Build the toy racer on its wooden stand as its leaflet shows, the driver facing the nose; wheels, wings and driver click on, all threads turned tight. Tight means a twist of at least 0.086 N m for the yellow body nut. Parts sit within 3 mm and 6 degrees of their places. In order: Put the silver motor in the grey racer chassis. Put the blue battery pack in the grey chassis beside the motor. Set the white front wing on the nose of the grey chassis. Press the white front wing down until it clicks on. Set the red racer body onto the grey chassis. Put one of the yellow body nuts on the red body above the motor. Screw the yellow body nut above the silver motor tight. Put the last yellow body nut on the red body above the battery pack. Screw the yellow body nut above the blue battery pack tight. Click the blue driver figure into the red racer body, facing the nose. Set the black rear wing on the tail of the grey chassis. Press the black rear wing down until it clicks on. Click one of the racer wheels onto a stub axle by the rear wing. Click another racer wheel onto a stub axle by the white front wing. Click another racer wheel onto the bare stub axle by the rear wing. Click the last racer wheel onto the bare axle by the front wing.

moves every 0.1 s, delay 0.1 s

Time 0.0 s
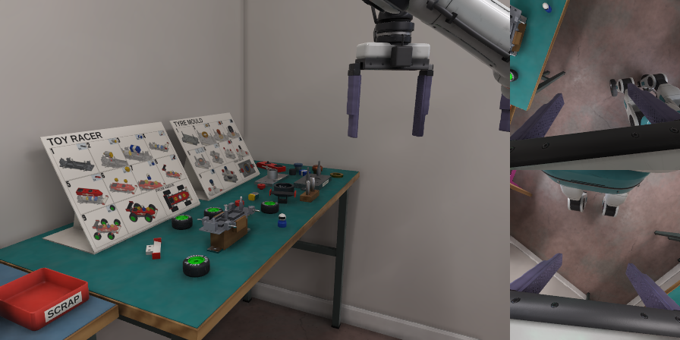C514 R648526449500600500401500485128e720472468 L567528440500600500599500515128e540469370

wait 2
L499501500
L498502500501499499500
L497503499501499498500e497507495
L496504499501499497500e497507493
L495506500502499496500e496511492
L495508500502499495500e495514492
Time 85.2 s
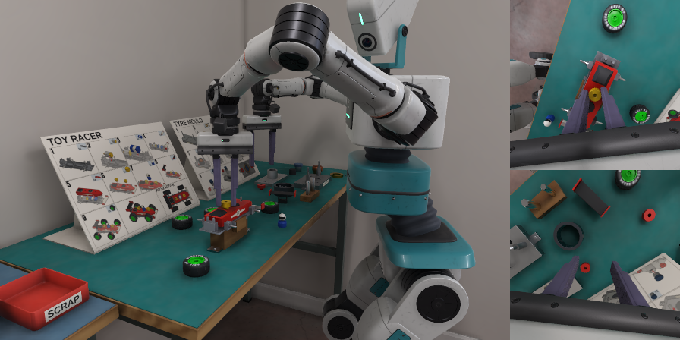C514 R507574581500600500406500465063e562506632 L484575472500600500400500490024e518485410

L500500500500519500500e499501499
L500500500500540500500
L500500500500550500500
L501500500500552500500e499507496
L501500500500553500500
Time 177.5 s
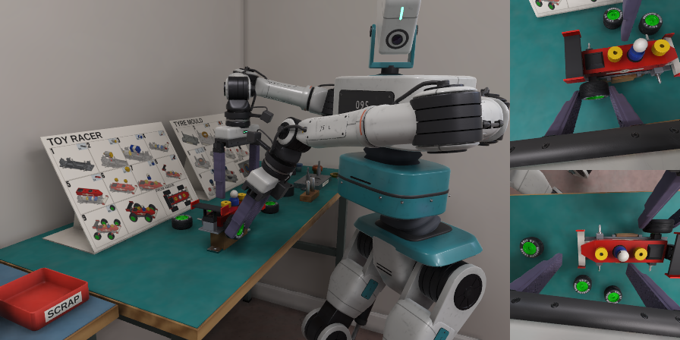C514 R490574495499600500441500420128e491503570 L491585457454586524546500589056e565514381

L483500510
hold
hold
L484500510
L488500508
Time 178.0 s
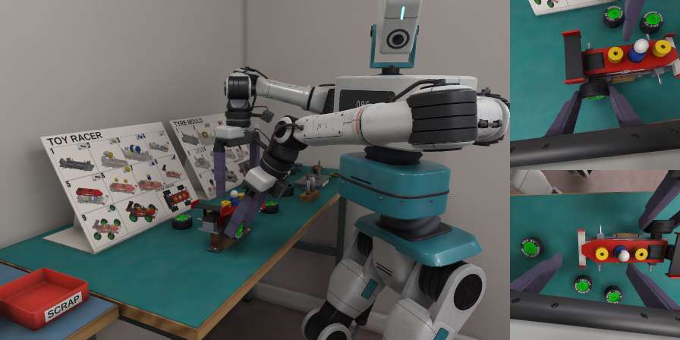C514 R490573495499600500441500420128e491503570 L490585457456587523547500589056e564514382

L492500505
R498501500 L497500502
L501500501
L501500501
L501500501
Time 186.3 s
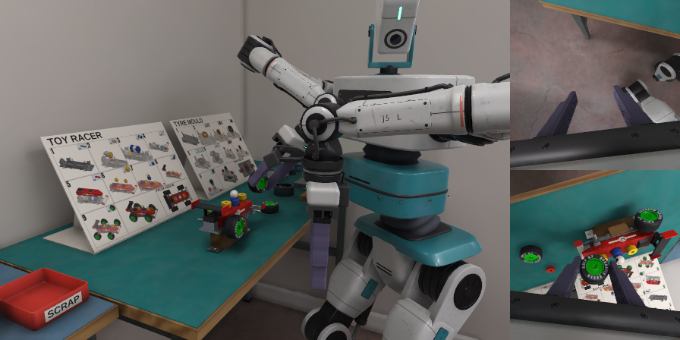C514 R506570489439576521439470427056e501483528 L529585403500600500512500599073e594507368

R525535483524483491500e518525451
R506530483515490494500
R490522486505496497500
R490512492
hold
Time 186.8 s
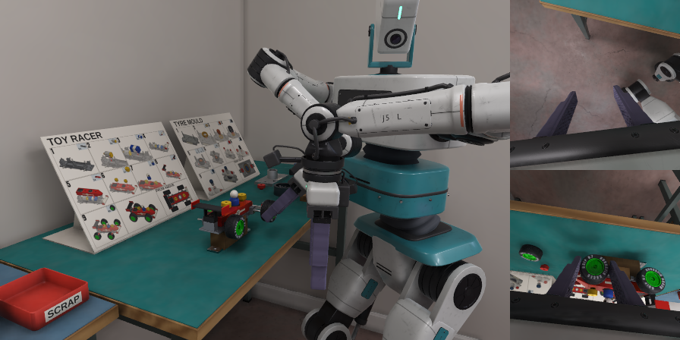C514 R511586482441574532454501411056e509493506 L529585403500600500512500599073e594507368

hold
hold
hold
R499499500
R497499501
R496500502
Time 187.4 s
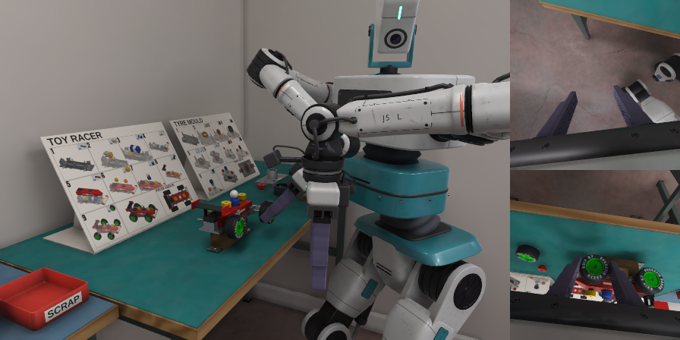C514 R510586481441575531454500411056e508493506 L529585403500600500512500599073e594507368

R496500502
R496500502
R495500502
R495500503
R495500503
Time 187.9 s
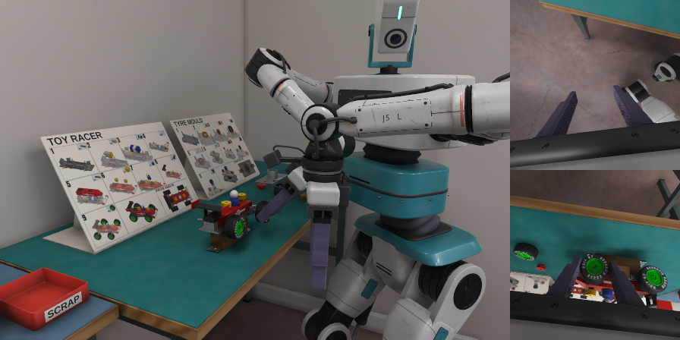C514 R508586482441575531454500411056e507493508 L529585403500600500512500599073e594507368

R496500502500501501500
R498500501
hold
hold
R497499502
R494499503
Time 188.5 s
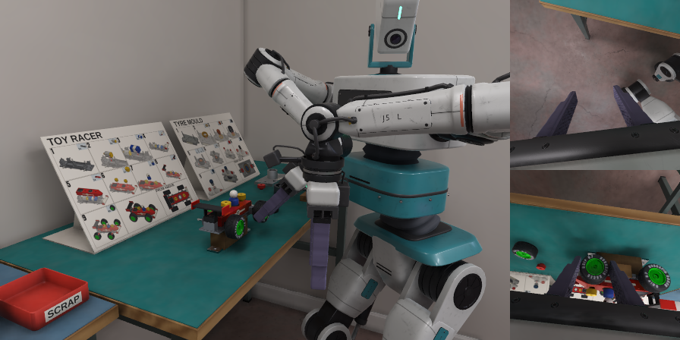C514 R506586483441574531453500412056e506493509 L529585403500600500512500599073e594507368

R493500504
R493500503
R491500504
R488500505
R486499506
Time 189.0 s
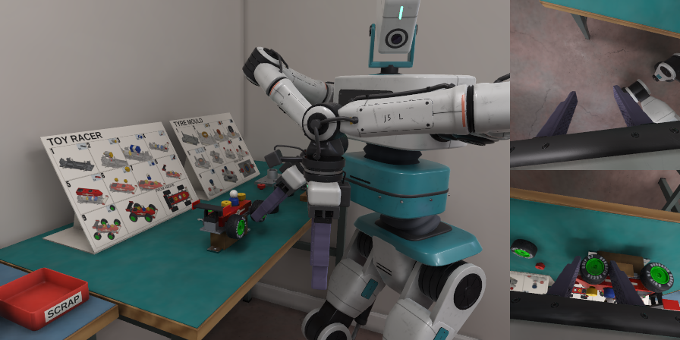C514 R505586485442575531454501411056e505492511 L529585403500600500512500599073e594507368

R484499506
R483499507
R484500506
R484500506501501503500
R485500506
R489500504
R493500501
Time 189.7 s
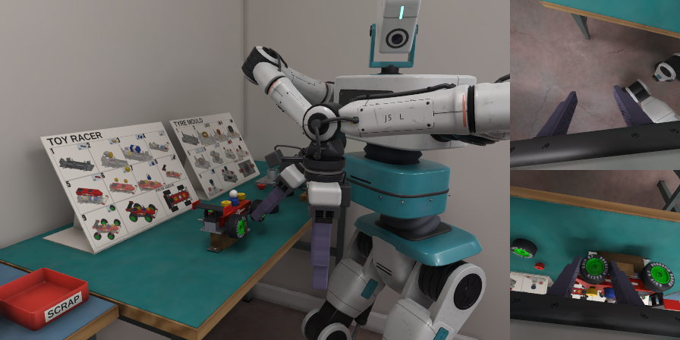C514 R505586485442576530455501411055e504492513 L529585403500600500512500599073e594507368

R498500499
R502500497
R502499498
hold
R501499500
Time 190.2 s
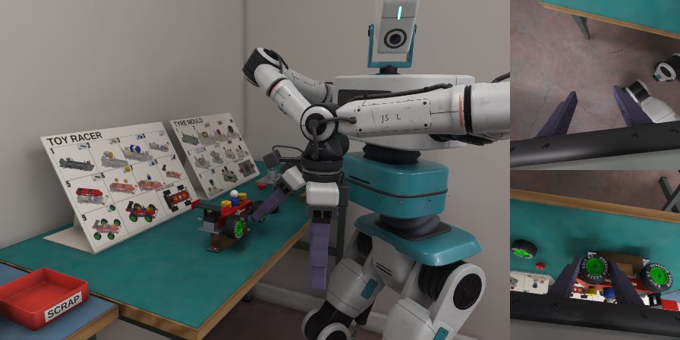C514 R505586484441575531453501411055e505493510 L528585403500600500512500599073e594507368

hold
R501499500500500501518
hold
hold
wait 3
R501499499
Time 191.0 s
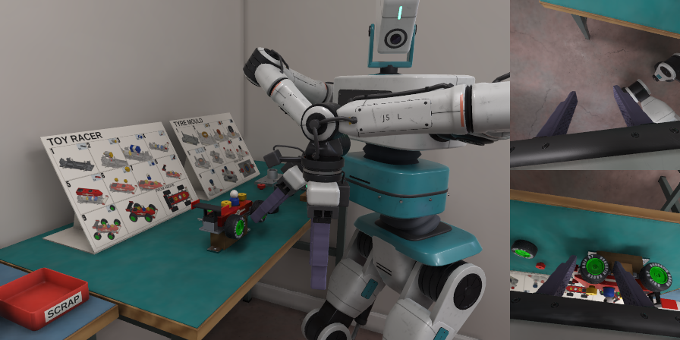C514 R505586484441574531453500411073e506492510 L529585403500600500512500599073e594507368

R509489495
R516476491
R513462492
R505456498498501499500e508468516
R495464506489504497500e500462537
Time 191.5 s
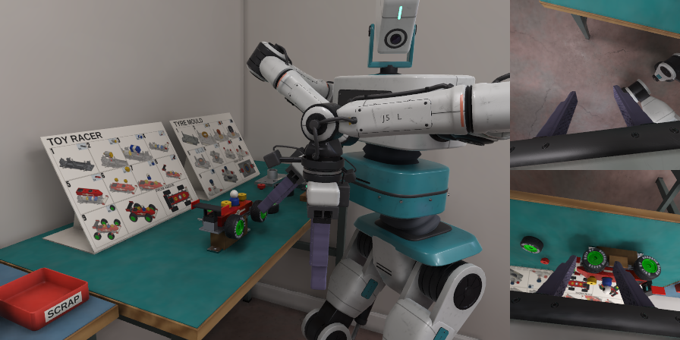C514 R510576481441574531454500411073e509487510 L529585403500600500512500599073e594507368

R487476512481506495500e486472558
R482489515477507493500e475491569
R481500515475508492500e472508574
R481504515475508492500e477517577
R481504515475508493500
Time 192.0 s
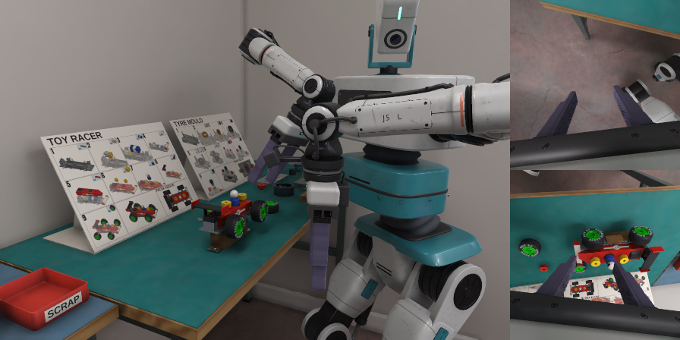C514 R503564487451587508443476421073e500478541 L529585403500600500512500599073e594507368

R480503516475508492500
R481502516476508490500
R481501516477508488500
R481501516477508487500
R480501516478508486500
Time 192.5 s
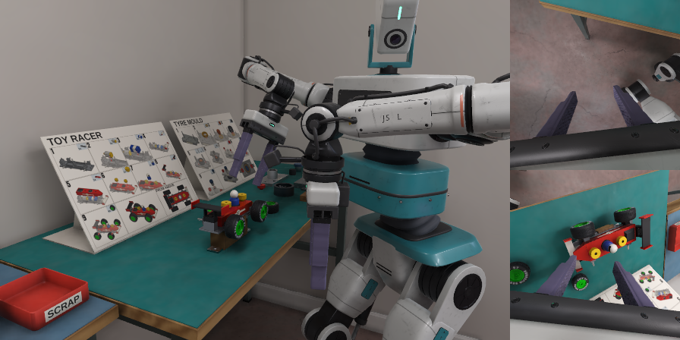C514 R493566495467590472426457448073e499495587 L529585403500600500512500599073e594507368

R480501516479508485500
R482500516480507483500
R482500516480507482500
R482500516481506481500
R482501517481506481500
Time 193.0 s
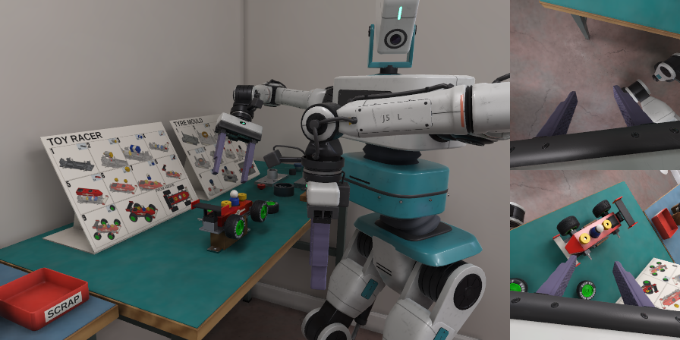C514 R482566504487579440408467476073e518514615 L529585403500600500512500599073e594507368

R482504516481506481500
R483510516482505481500
R486521512486504485500
R490531508490503491500
R495535504495501496500
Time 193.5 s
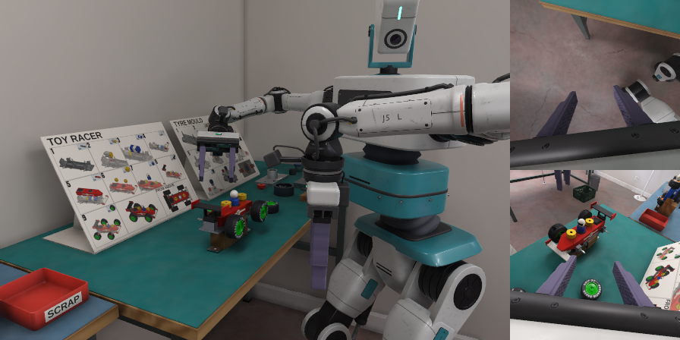C514 R473571513504557418400496493073e524519619 L529585403500600500512500599073e594507368

R499533501
R501520499
hold
hold
hold
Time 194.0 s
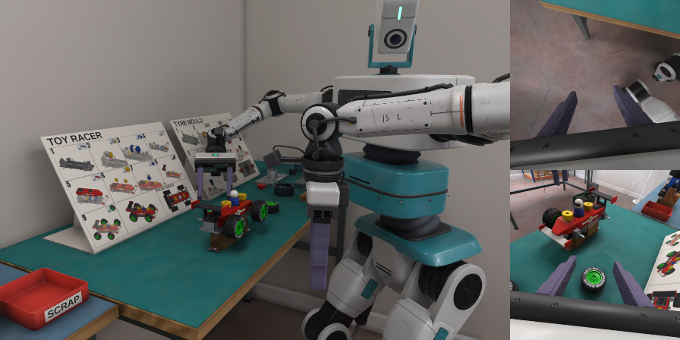C514 R472585514505553415400500494073e521521617 L529585403500600500512500599073e594507368

R500500500
R499505500
R498514500e492499496
R498520500
R498519500
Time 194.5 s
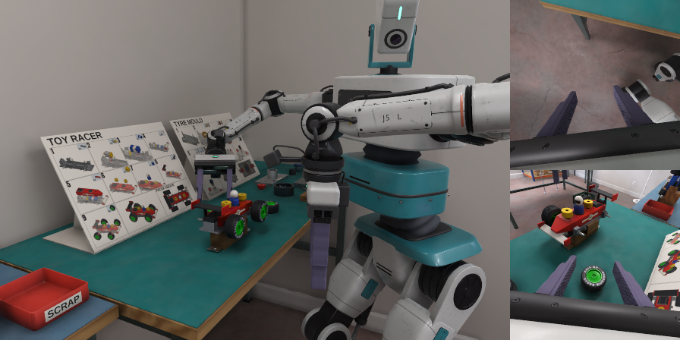C514 R471587514506553415400500493073e519521616 L529585403500600500512500599073e594507368

R500517501
R500513501
R500508500
R500504500
hold
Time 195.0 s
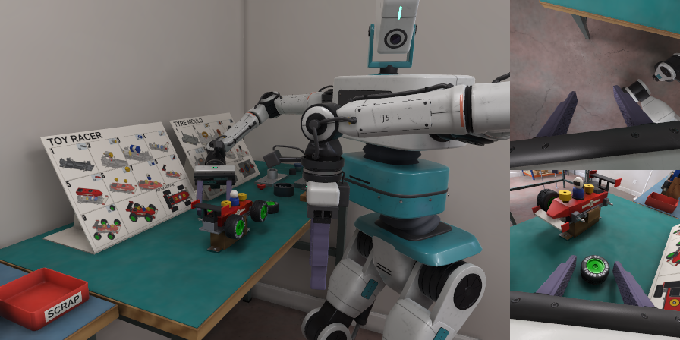C514 R471595514505553415400500493073e517523614 L529585403500600500512500599073e594507368

hold
R500500500500500499460
R500500500500500500460
R500500500500500500460
hold
R500500500500500500460
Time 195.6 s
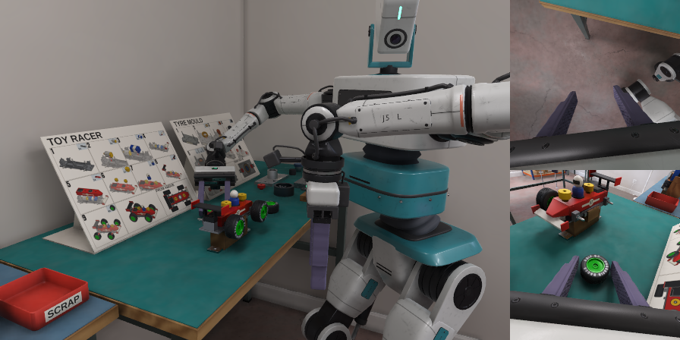C514 R471596514505553415400500494056e517523614 L529585403500600500512500599073e594507368

R500500500500500500490
R500500500500500500490
R500500500500500500490
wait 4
R499484498501502498500
R498470494501504493500
R496473485502509483500
R494483476504515473500
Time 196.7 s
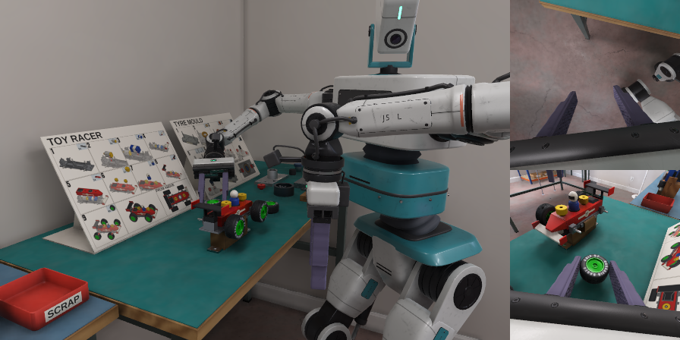C514 R470588512505554416400508499056e518521615 L529585403500600500512500599073e594507368

R493488472505518468500e479488482 Le500501500
R492488472505519468500e478486479
R491488472505519469500e480486479
R492489472505520468500e479485475
R492489472505520468500e481485475
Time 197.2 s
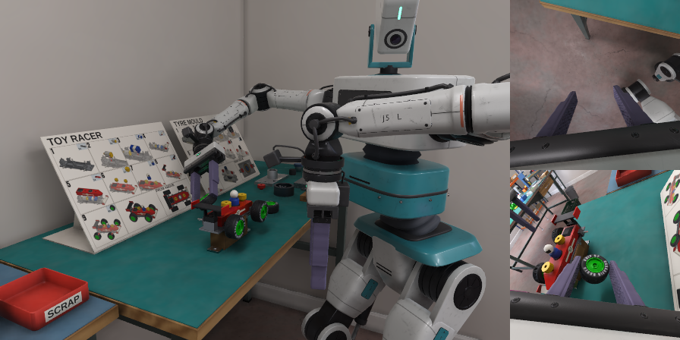C514 R466581496511557418427560533056e507515605 L529585403500600500512500599073e594508368

R493488472506520469500e483491476
R493488472507520469500e484489474
R492489473507520469500
R492488472507520469500e486491472
R493491473507520470500e487492471
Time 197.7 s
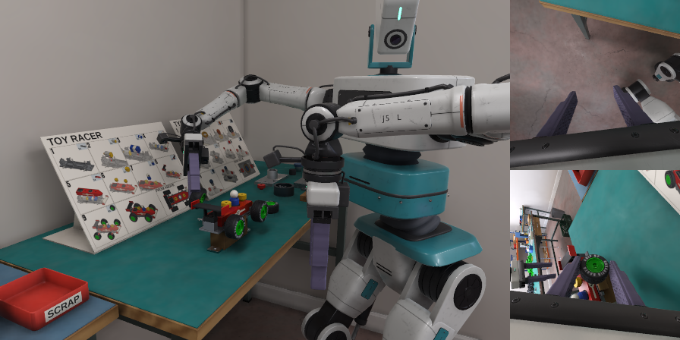C514 R462574481515560421490580559056e497508590 L529585403500600500512500599073e594508368

R494504477506517474500
R495517482504513480500
R497528490502508489500
R499530497
R500519500500501500500
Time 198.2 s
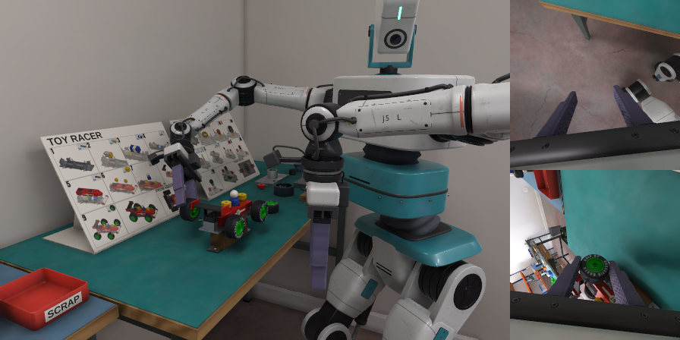C514 R460582471519560422533571563056e491509576 L529585403500600500512500599073e594508368

R500507500
hold
hold
R501499500500499500500
R502499498
R503499497
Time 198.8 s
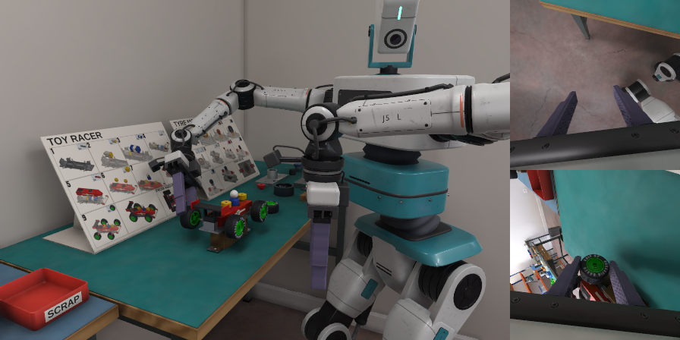C514 R460585471519560422533571563056e491512575 L529585403500600500512500599073e594508368

R504500498
R505500498
R505500498
R504500498
R504500498
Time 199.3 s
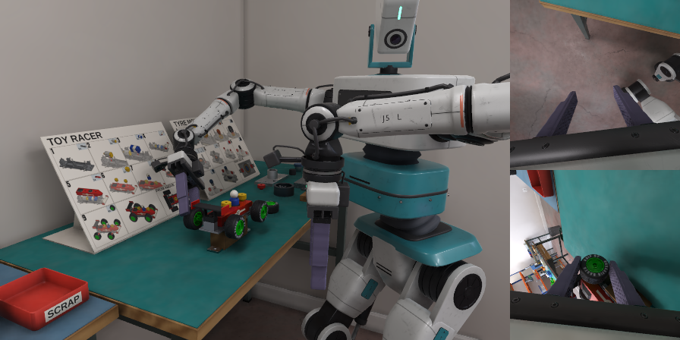C514 R462585470519560422533571563056e491511575 L529585403500600500512500599073e594508368

R505500498
R504500498500500499500
R503500499
hold
hold
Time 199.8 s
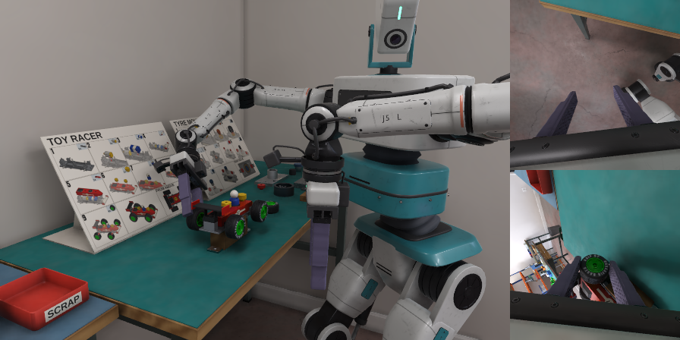C514 R464585469519560422533570563056e491511575 L529585403500600500512500599073e594508368

hold
R503500498
R505500497
R506500497
R508500497
R510500495
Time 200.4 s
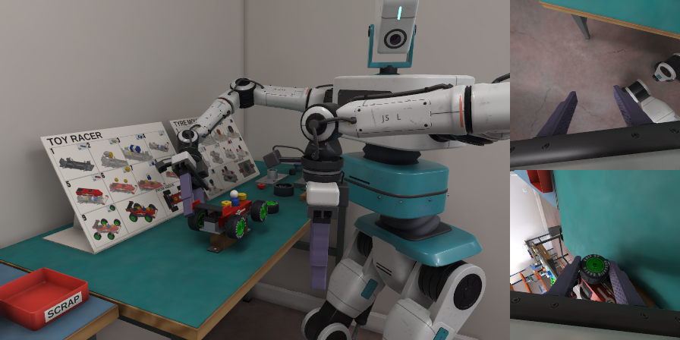C514 R465585468518560422533571562056e491511576 L528585403500600500512500599073e594508368

R513500494
R516500494
R518500493
hold
R518500494
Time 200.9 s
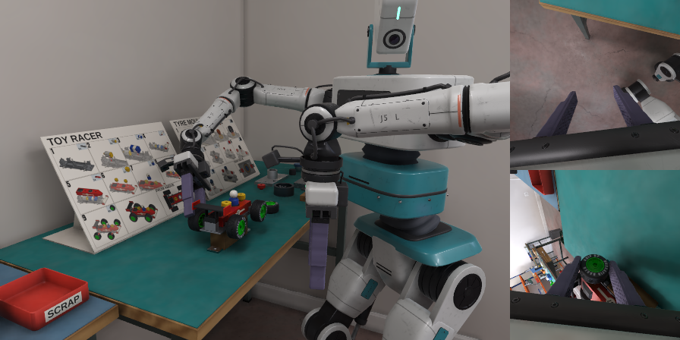C514 R465585467516561422533571562056e491509576 L528585404500600500512500599073e594508368

hold
R517500494
R513500496
R509500498
R504500501
R501500502
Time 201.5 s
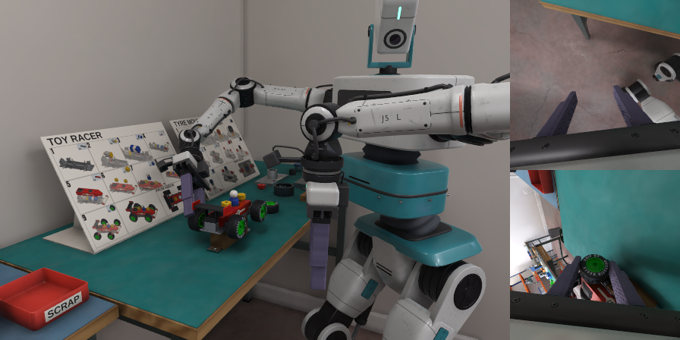C514 R465585468518560422533571562056e491510576 L529585403500600500512500599073e594508368

R500500502
hold
hold
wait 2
R502500499
R505500497
